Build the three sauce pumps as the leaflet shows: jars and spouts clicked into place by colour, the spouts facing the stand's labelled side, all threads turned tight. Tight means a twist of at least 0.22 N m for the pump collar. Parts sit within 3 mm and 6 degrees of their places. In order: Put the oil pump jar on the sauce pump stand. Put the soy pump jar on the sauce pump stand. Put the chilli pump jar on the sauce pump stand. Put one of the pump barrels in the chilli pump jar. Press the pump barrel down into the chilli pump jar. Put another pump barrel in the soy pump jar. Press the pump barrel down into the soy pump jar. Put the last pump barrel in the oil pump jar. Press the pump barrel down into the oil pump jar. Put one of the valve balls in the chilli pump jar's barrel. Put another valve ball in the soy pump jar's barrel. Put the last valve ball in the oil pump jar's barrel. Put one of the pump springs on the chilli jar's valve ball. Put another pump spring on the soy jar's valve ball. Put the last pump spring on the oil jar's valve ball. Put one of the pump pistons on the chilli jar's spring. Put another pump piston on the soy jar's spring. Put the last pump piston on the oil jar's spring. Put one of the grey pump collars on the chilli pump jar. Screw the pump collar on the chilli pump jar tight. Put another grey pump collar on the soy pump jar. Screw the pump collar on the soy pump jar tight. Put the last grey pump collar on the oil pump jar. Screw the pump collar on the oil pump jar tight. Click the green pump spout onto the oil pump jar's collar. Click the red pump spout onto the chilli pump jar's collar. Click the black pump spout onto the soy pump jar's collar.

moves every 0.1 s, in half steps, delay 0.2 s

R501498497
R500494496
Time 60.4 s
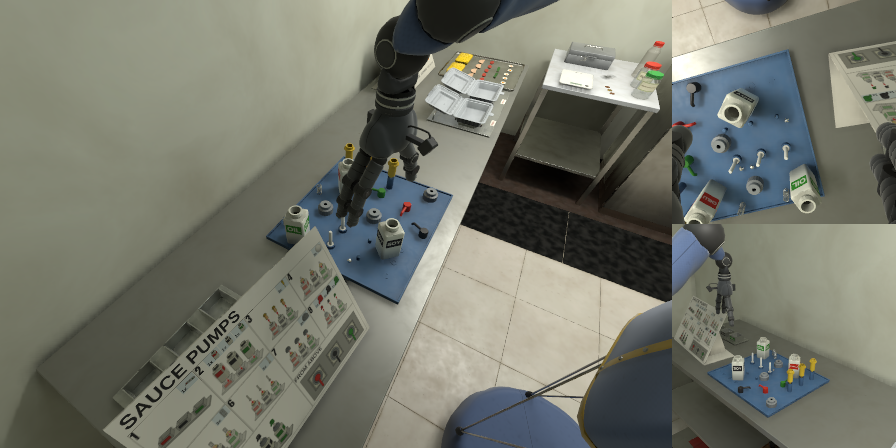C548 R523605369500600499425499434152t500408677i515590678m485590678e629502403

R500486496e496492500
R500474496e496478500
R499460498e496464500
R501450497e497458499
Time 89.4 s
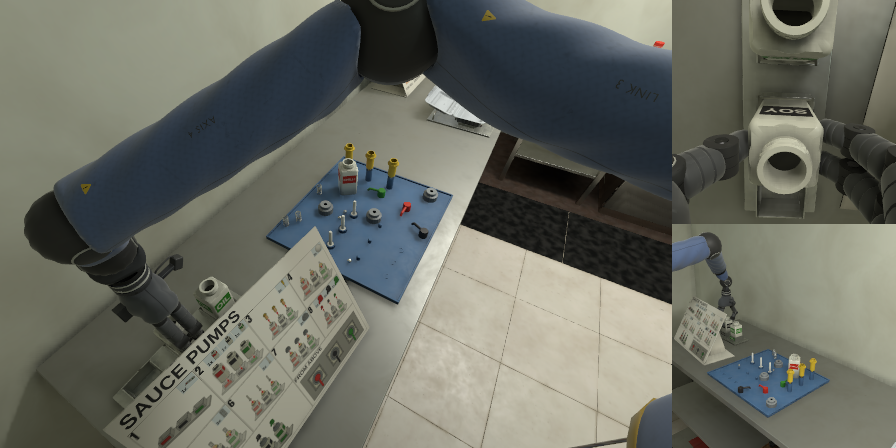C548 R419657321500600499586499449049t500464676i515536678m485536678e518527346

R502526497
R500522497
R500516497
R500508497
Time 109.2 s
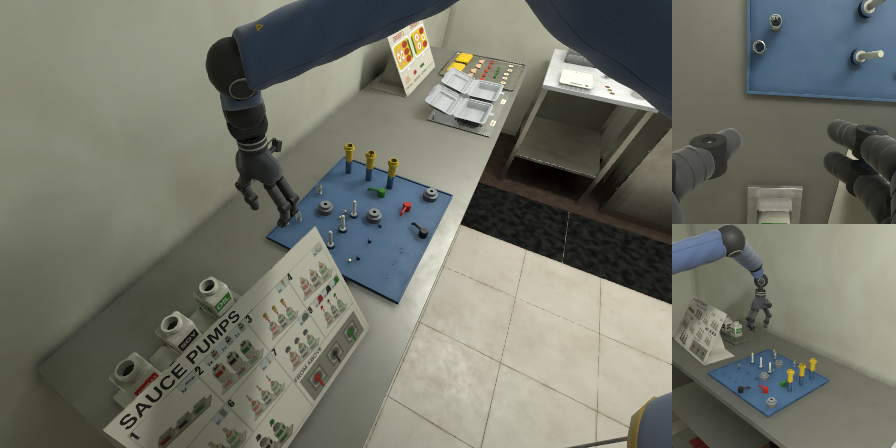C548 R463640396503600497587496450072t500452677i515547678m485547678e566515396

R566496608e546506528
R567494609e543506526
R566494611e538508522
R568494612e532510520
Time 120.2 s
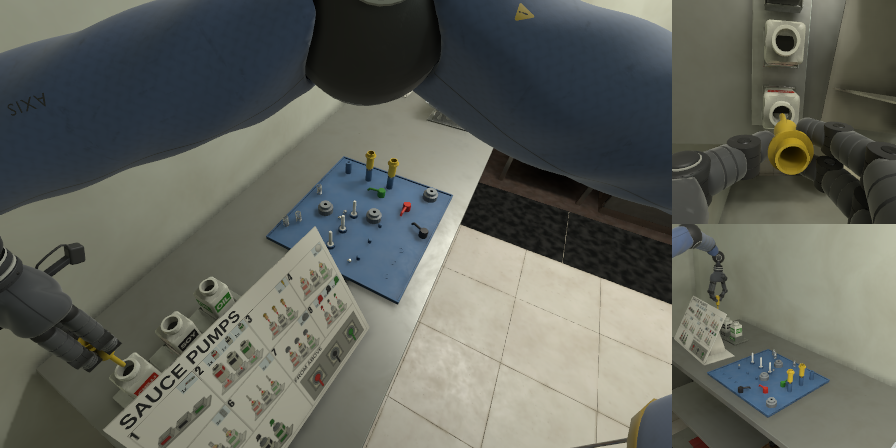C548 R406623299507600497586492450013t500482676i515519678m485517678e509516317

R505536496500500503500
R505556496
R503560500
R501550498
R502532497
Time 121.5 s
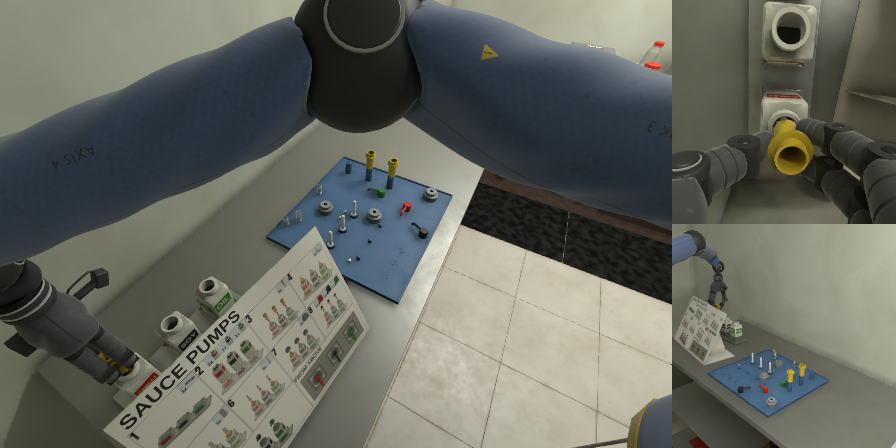C548 R406639299505600497586494450013t500482677i515519677m485516678e508525321

R504510498
R502514497
R501518498
R501518498
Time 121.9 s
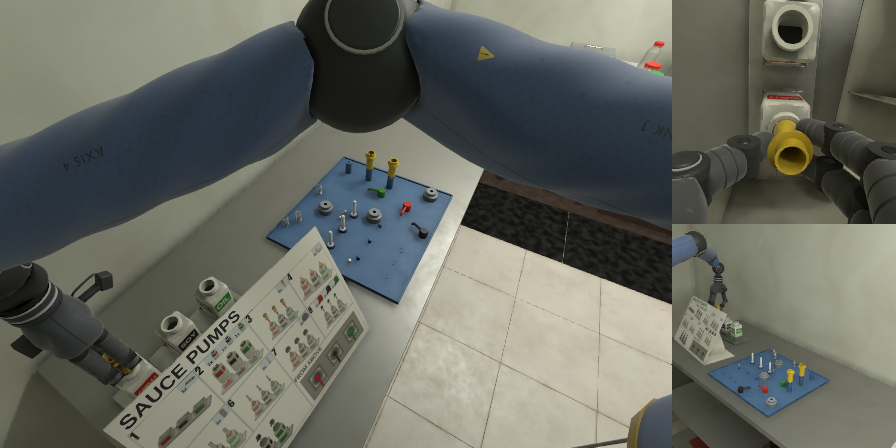C548 R406641299505600497586494450013t500482677i515519677m485516678e508527322

R502512497
R502506497
hold
hold
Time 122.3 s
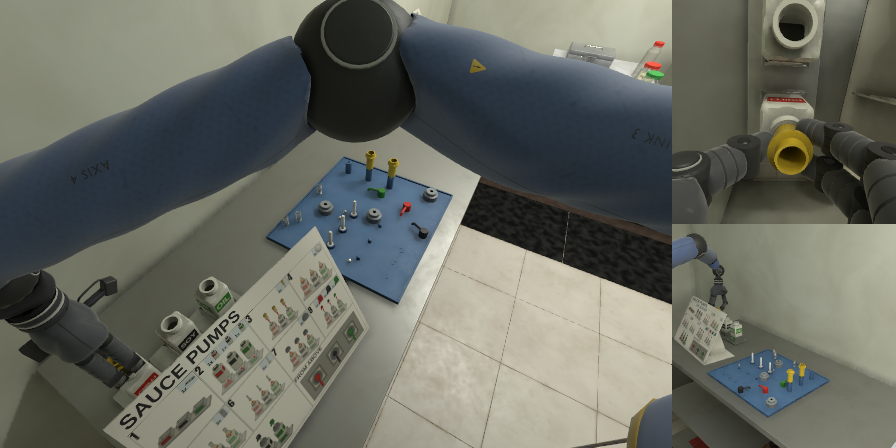C548 R406645299505600497586494450013t500482677i515519677m485516678e508529322

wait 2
R504500498t500507497i500494498m500495498
R504502498t500502499i500498499m500498499
R501504498t500499500i500501500m500501500
R501506498t500498500i500502500m500503500
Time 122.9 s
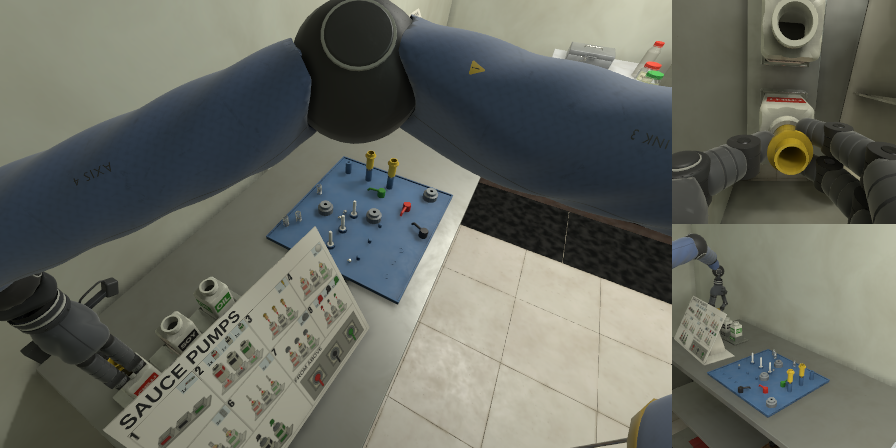C548 R406645299505600497586494450014t500481677i515519677m485516677e508529322

R502510497t500497500i500503500m500504500
R502508497t500496500i500505501m500505501
R502492497t500487499i500515501m500516501
R502472497t500485500i500520502m500521502
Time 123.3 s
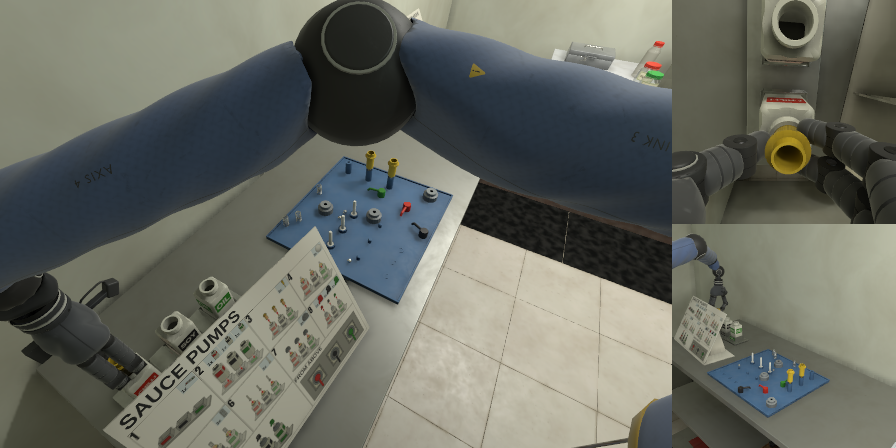C548 R406645299505600497586494450018t500478677i515520676m485517676e507530322

R503448500t500490500e500470486
R508436503t500497500i500502500m500504500
R519448521i500496500
R536472545m500497500
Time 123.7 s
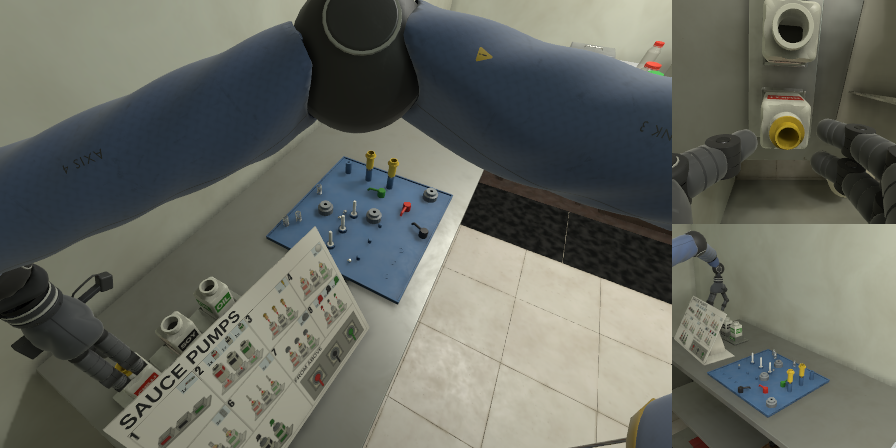C548 R406637300505600497586494450049t500465677i515538678m485536678e509523322

R555488575
R568494595
R578494604
R581496604
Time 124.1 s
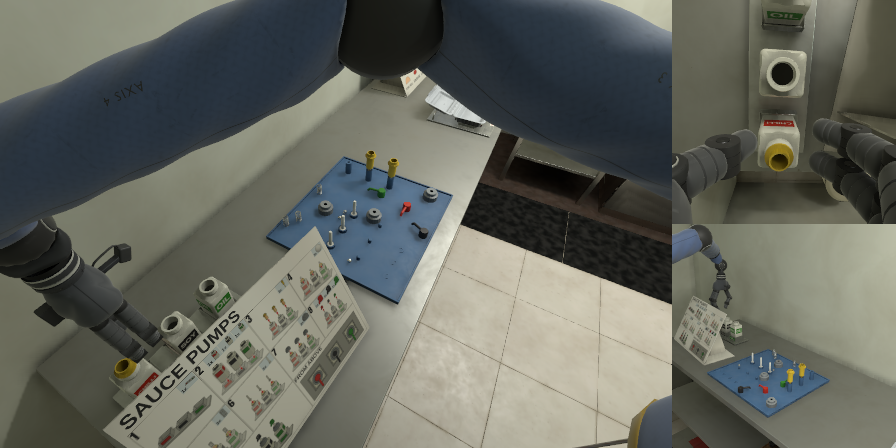C548 R416634314504600497586495450046t500465676i515533678m485533678e517517339

R580498605
R578500604e560486584
R576500603
R578500602
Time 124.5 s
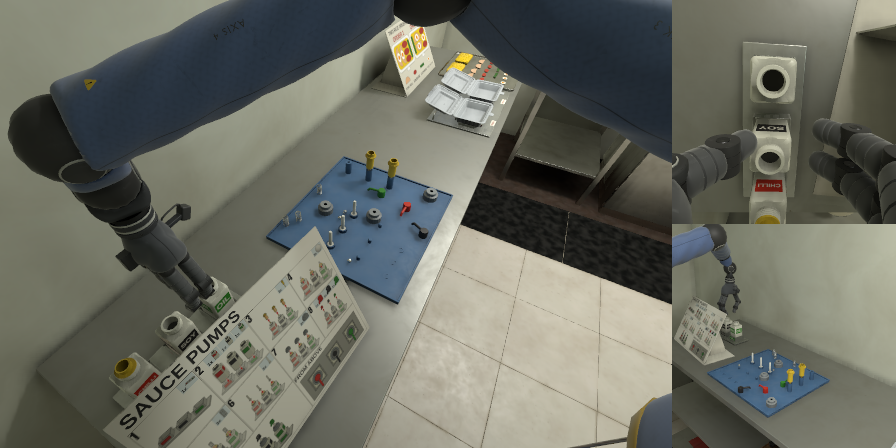C548 R432634336504600497586495450045t500465676i515533678m485533678e531512361

R579502603
R578502604
R578500604e569498566
R578500604e570494560
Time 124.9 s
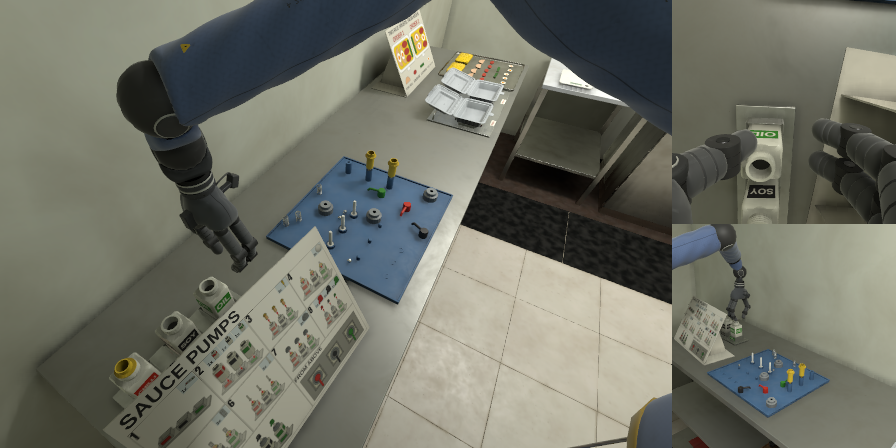C548 R448635358504600497586495450045t500465676i515533678m485533678e547510379

R576500603e571494555
R578500602
R576500603500500500500
R576500603
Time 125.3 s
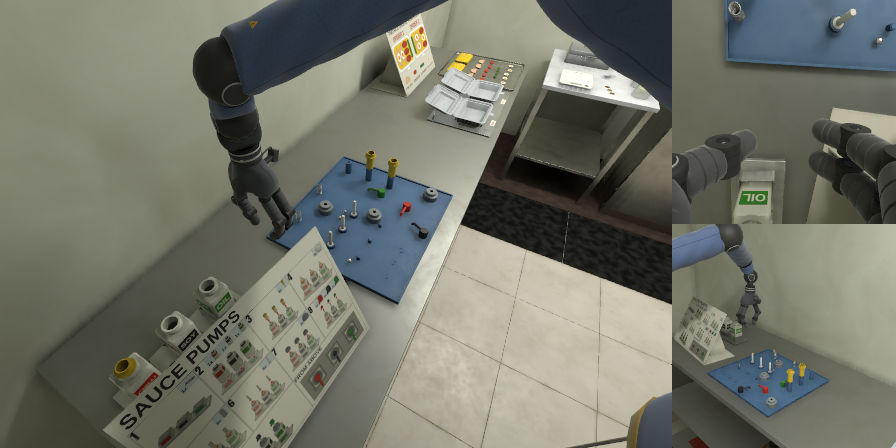C548 R465635380504600497586495450045t500465676i515533678m485533678e564508391

R578500604e576528556
R578500602e573532552
R578502604e570522542
R576500603e563512532
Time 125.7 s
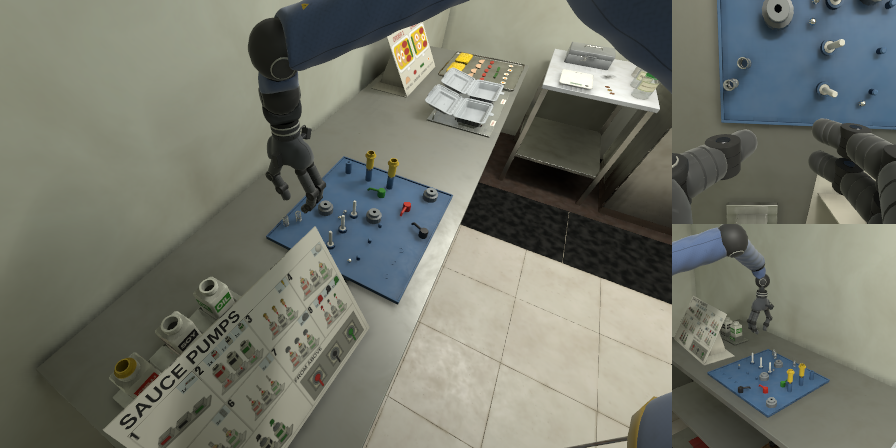C548 R481636403504600496586495450045t500465676i515533678m485533678e581512403

R576498603e561510528
R578500602e559508524
R579500603e555508522
R578500604e554512521
